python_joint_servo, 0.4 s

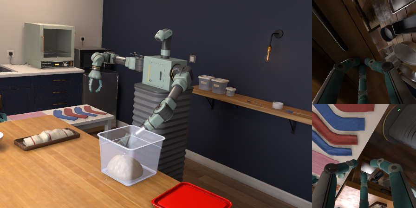R joints 90 88 -84 131 -125 106 100, 344 -412 1036, 13 1 -99, 1 100 1, 37, tips 0 -26 147, 23 13 146, -23 13 146. L joints 59 21 -114 61 -11 -59 148, 708 187 787, 95 1 -31, -31 0 -95, 13, tips 0 11 147, 12 -13 149, -12 -11 149. Torso joints 424. Base. Camera 1682 1543 1579, -70 -67 -25, -71 70 9
right.servo_j([1.563, 1.532, -1.469, 2.279, -2.184, 1.858, 1.738])
right.gripper.move(0.037)
right.move_thumb(0.000, -0.026, 0.147)
right.move_index(0.023, 0.013, 0.146)
right.move_middle(-0.023, 0.013, 0.146)
left.servo_j([1.034, 0.370, -1.992, 1.066, -0.188, -1.027, 2.577])
left.gripper.move(0.013)
left.move_thumb(0.000, 0.011, 0.147)
left.move_index(0.012, -0.013, 0.149)
left.move_middle(-0.012, -0.011, 0.149)
torso.move(0.424)
base.move(0.000, 0.000, 0.000)

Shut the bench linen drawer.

right.servo_j([1.564, 1.535, -1.468, 2.282, -2.184, 1.859, 1.738])
right.gripper.move(0.048)
right.move_thumb(0.000, -0.032, 0.147)
right.move_index(0.028, 0.016, 0.146)
right.move_middle(-0.028, 0.016, 0.147)
left.servo_j([1.016, 0.457, -1.961, 1.280, -0.135, -1.167, 2.528])
left.move_thumb(0.000, 0.015, 0.147)
left.move_index(0.013, -0.008, 0.147)
left.move_middle(-0.013, -0.008, 0.147)
